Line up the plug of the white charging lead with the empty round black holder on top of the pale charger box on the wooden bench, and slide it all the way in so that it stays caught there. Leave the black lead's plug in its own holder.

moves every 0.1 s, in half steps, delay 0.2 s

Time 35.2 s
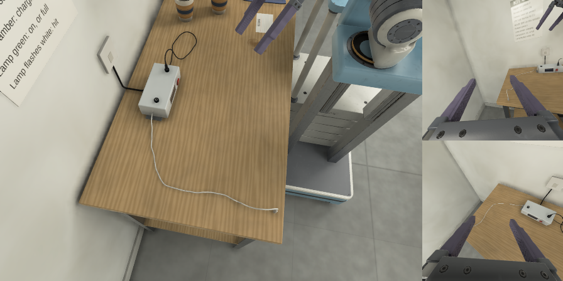C564 R521597353447573458464526590080e618512372 L619617287402507480481513597080e681540298

hold
R503510492508488503500
R508526476522470506500
R514548459538450508500
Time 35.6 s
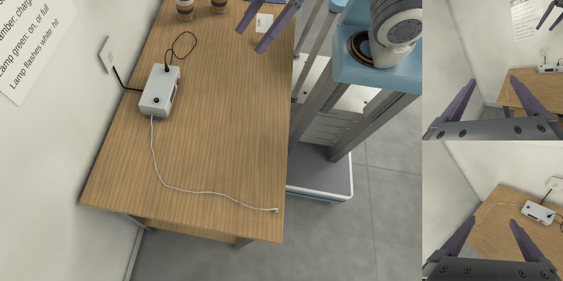C564 R521597353447573458463525589080e617512372 L619617287402507480481513597080e681540298

R519562444551432513500
R523572437558418517500
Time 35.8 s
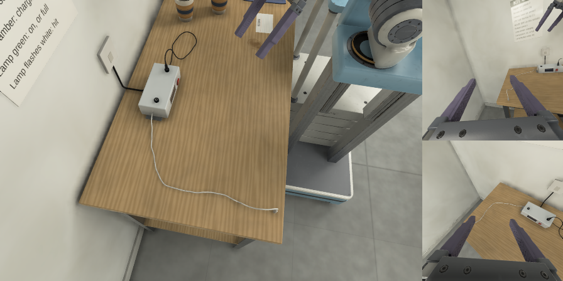C564 R522600351449575458455519588080e617512372 L619617287402507480481513597080e681540298

R526574434559410519500
R527576436557406520500
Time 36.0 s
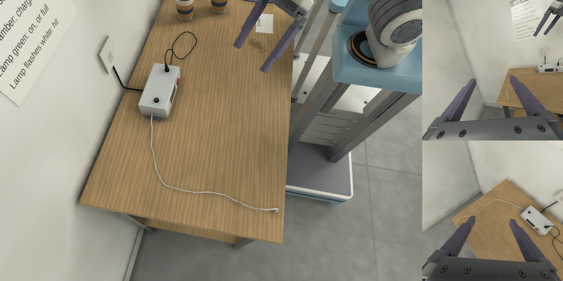C564 R524607345456581461433500575080e611512374 L619617287402507480481513597080e681540298

R529576437556404521500
R527574439553404524500
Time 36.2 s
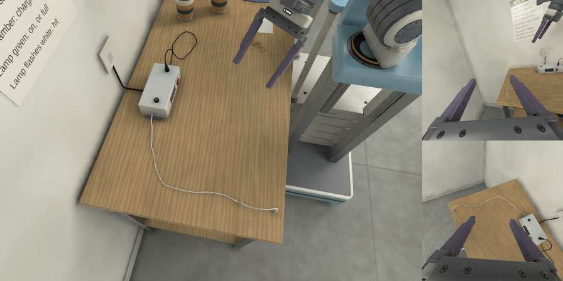C564 R526613339461585464417485553080e606512373 L619617287402507480481513597080e681540298

R529574440550402524500
R529572440547402524500
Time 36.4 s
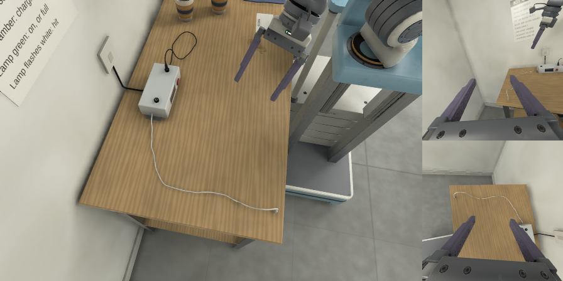C564 R528619334465588467407473525080e600512371 L619617287402507480481513597080e681540298

R531574440546400523500
R533572442545400524500
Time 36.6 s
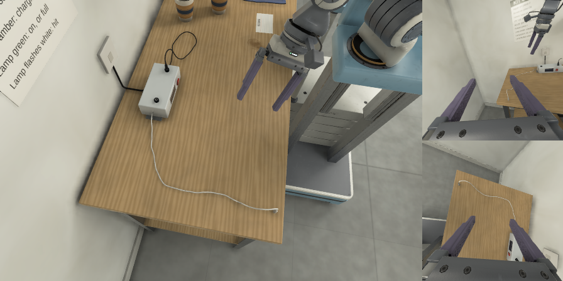C564 R531626329468590471407465494080e595513368 L619617287402507480481513597080e681540298

R534572443542398524500
R536572442539398524500
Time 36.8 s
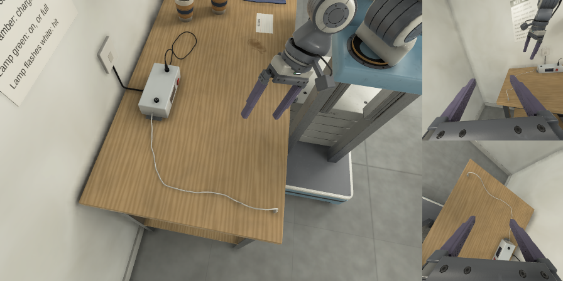C564 R533632325470592474415462463080e589514363 L619617287402507480481513597080e681540298

R538572442536396524500
R540572440535396525500
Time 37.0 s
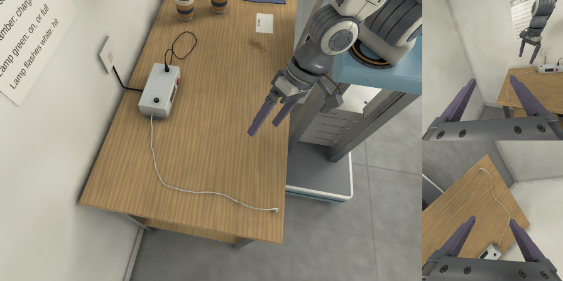C564 R536638320471593476433463436080e585516358 L619617287402507480481513597080e681540298

R541572442532396525500
R544574442529394525500
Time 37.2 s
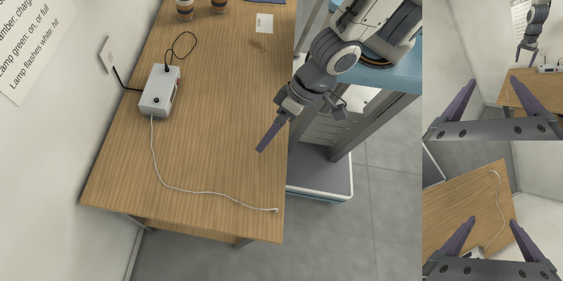C564 R539644315471593477458467416080e581519351 L619617287402507480481513597080e681540298

R546576440526394525500
R548578441525392523500
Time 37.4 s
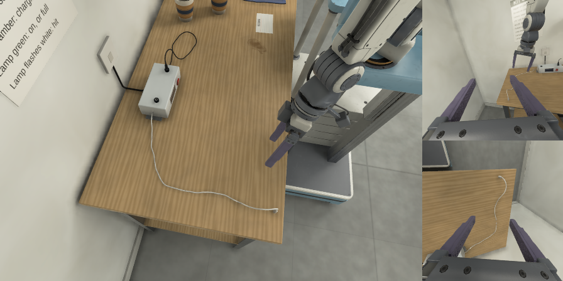C564 R543651311472593477488473405080e578522344 L619617287402507480481513597080e681540298

R551578441522392523500
R554578444519394523500
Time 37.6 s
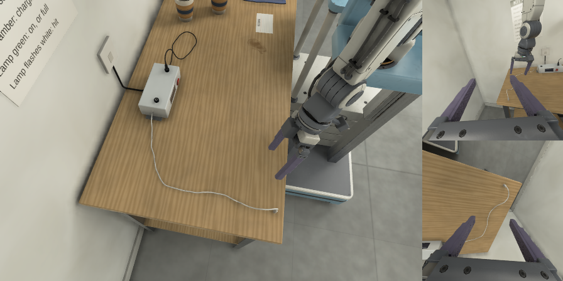C564 R547657306472593475519480404080e576527336 L619617287402507480481513597080e681540298

R555576448513398523500
R551568455511412520500
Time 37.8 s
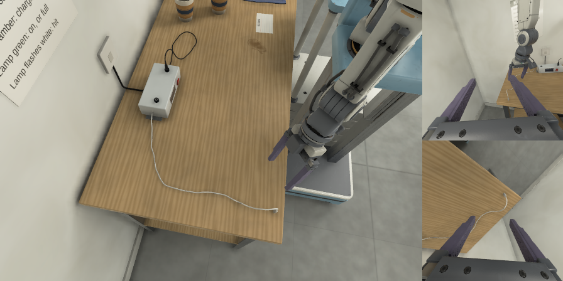C564 R551664301474593473549488414080e575532329 L619617287402507480481513597080e681540298

R544556462507428516500
R532540473504448510500
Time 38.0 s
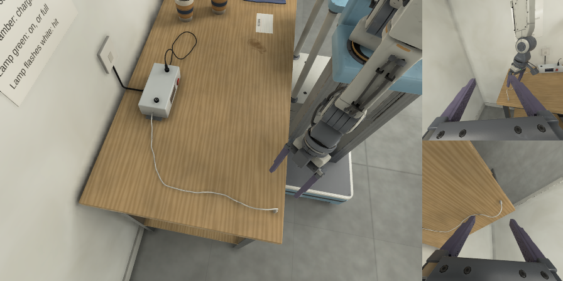C564 R555670297477592469571495430080e574538322 L619617287402507480481513597080e681540298

R520524484501468507500
R509512492500484503500
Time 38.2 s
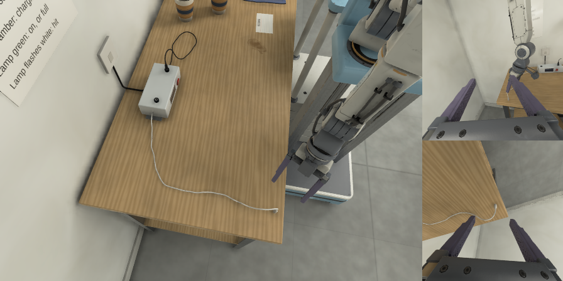C564 R558674294479592467583499444080e574542318 L619617287402507480481513597080e681540298

R504504496
R501502499500496500500
